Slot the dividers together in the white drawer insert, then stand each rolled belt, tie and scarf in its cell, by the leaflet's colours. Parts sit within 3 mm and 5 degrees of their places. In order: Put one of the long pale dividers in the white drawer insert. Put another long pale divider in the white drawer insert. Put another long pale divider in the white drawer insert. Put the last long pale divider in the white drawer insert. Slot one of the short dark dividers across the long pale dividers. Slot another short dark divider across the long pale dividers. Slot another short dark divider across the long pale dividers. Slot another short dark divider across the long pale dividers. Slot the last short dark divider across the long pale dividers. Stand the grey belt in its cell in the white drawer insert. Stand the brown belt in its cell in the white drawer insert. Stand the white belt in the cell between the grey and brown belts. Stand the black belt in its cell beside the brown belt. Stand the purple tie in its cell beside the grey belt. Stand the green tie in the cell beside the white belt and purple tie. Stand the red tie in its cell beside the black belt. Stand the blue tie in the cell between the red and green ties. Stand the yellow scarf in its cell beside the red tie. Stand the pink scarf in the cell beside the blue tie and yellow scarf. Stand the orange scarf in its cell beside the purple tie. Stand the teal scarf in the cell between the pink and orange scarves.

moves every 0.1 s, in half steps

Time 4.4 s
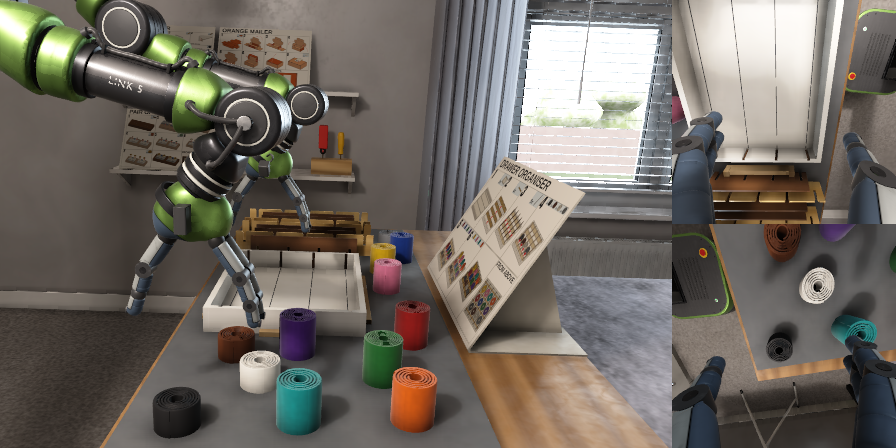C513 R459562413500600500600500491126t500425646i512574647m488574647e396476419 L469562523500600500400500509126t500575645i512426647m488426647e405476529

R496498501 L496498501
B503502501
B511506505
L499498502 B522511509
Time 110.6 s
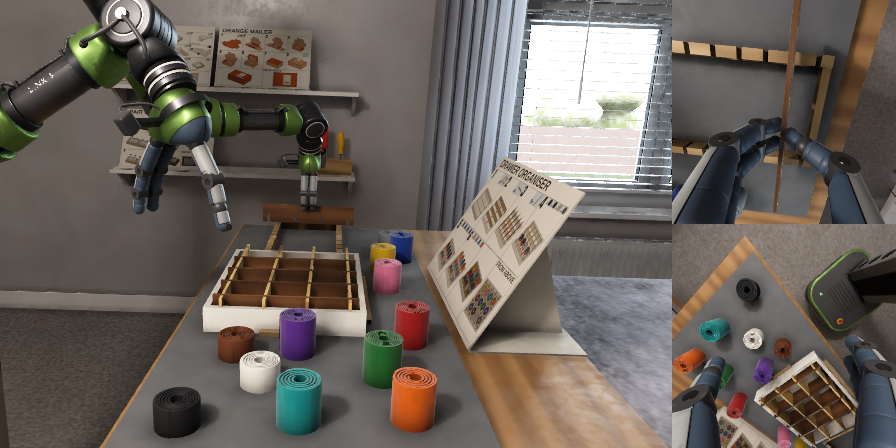C513 R451537435500600500418500558126t500425646i512574647m488574647e360522441 L484575630500600495500505600000t500507644i512491646m488491646e408510574

L498426453
L496442422497500501500
L493460398
L494476385497500501500
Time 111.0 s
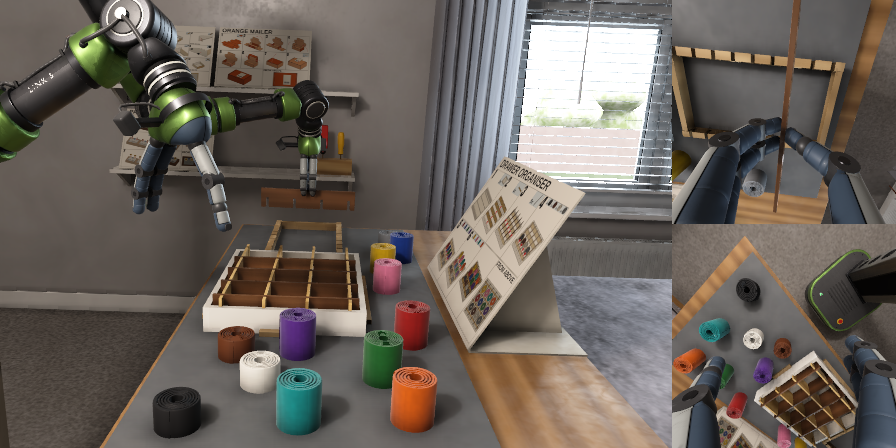C513 R451537435500600500418500558126t500425646i512574647m488574647e360522441 L484564618500600495500505600000t500507644i512491646m488491646e405512568

L492488377497500501500
L494494373496500501500
L493498368
L495498369496500501500
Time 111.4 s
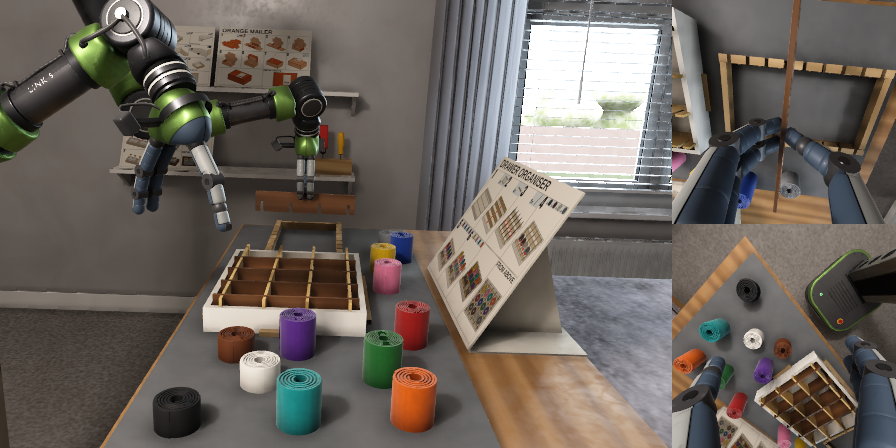C513 R451537435500600500418500558126t500425646i512574647m488574647e360522441 L483562596500600494500506600000t500507644i512491646m488491646e400516560

L493500370495500502500
L494500373
L494502379
L494502385496500501500
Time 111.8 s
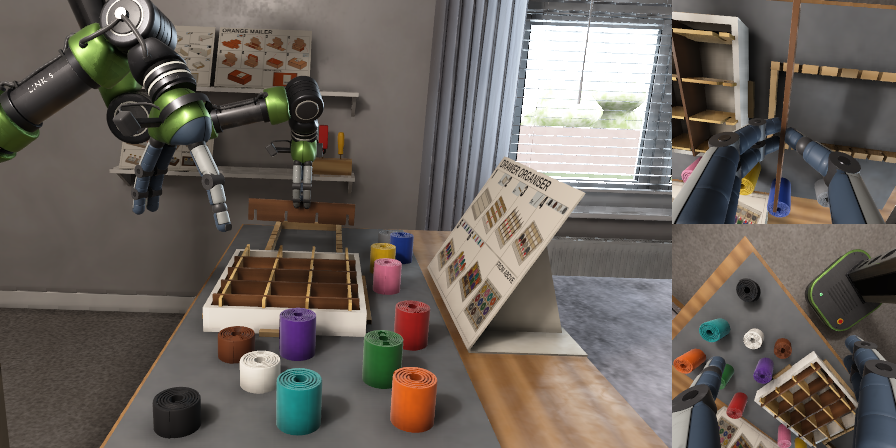C513 R451537435500600500418500558126t500425646i512574647m488574647e360522441 L483563573499600492500508600000t500507644i512491646m488491646e398517554

L495504394
L494508402496500501500
L495512411t500481490m500517492
L496514427
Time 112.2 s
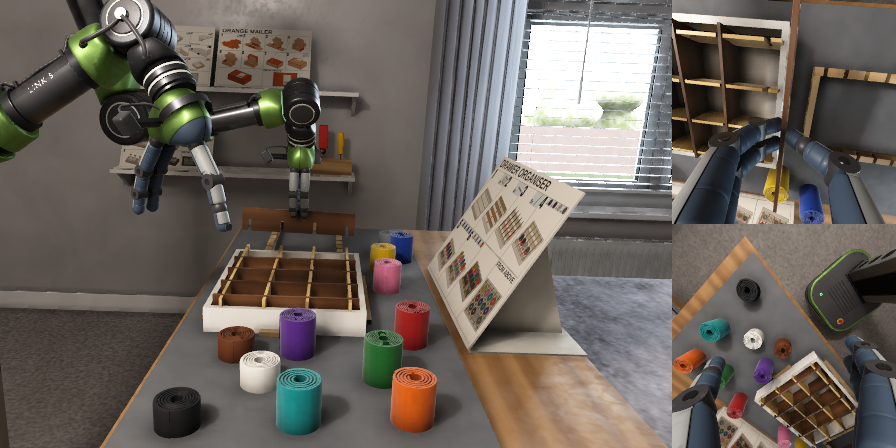C513 R451537435500600500418500558126t500425646i512574647m488574647e360522441 L482564555499600490500510600000t500507644i512491646m488491646e397517549

L496518446497500501500
L497518465
L498516482
hold
